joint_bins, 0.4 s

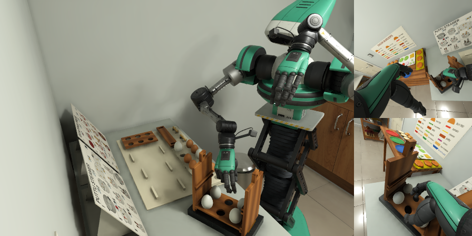R joints 58 29 -68 94 45 -58 46, 527 16 145, -7 22 -97, 94 34 1, 54, tips 14 13 125, 24 82 125, 6 81 125, -10 40 66, -21 39 60. L joints 97 37 -51 107 69 -113 56, 457 124 512, 0 0 -100, -100 0 0, 96, tips 15 12 123, 21 -106 124, 4 -106 125, -13 -107 122, -28 -104 102. Torso joints 328. Base. Camera 1245 402 829, -66 -61 -44, -66 75 -4

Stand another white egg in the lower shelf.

109 185 126 199 114 124 143 142 128 128 128 128 128 128 128 128 128 128 128 128 128 128 128 128 128 128 128 128 128 128 255 128 128 128 128 128 128 128 128 128 128 128 128 128 128 128 129 128 128 128
